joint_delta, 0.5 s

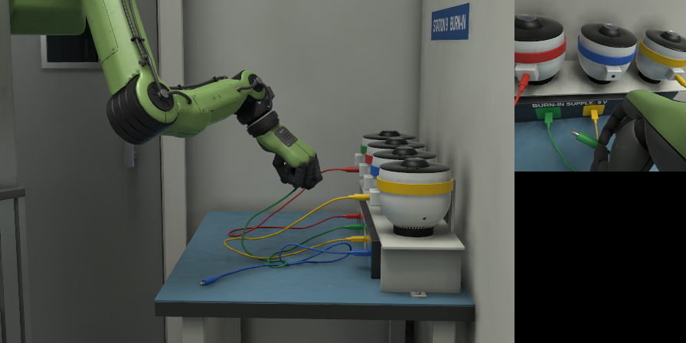R joints -15 31 116 -82 101, 403 -359 123, 32 19 -93, 18 -97 -14, 0, tips 18 40 106, 19 55 107, 6 45 63, -10 43 55. Torso joints 847. Base. Camera -793 -1370 406, 72 68 -16, 68 -73 -1

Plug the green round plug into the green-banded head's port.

R503498496500497500t501506497i501494497m500500500r500500500 B513500494
